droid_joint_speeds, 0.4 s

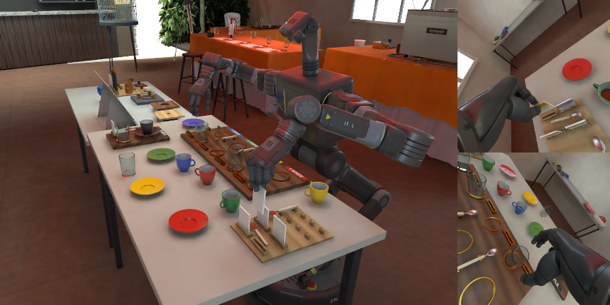R joints 99 90 -69 132 -85 69 -166, 381 -296 154, 0 0 -100, 86 51 0, 72, tips 15 3 124, 24 90 125, 6 90 125, -10 40 66, -21 39 59. L joints 100 76 -72 103 74 -74 31, 528 417 173, 4 1 -100, -100 -7 -4, 0, tips 15 -36 125, 17 -51 125, 6 -44 66, -10 -41 60, -21 -40 54. Torso joints 187. Base. Camera 964 1096 622, -42 -81 -40, -89 45 1

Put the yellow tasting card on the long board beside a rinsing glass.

[0.00, 0.00, 0.00, 0.00, 0.00, 0.00, 0.00, 0.25, 0.000, 0.000, 0.000, 0.000, 0.000, 0.000, 0.000, 0.000, 0.000, 0.000, 0.000, 0.000, 0.000, 0.000, 0.000, 0.22, -0.29, 0.13, 0.36, -0.03, -0.48, 0.55, 1.00, 0.000, 0.000, 0.000, 0.000, 0.000, 0.000, 0.000, 0.000, 0.000, 0.000, 0.000, 0.000, 0.000, 0.000, 0.000, 0.000, 0.000, 0.000, 0.000]
